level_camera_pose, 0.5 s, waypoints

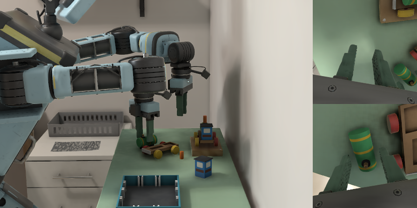R -46 467 1641, 0 100 0, 60 0 -80, 47. L 82 408 1742, 0 100 0, -36 0 -93, 27. Base. Camera 509, 0 21 98, 100 2 0
R488617660500600500560500420047 L520602685500600500464500407027 B500500500

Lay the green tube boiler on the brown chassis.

R488620660500600500560500420029
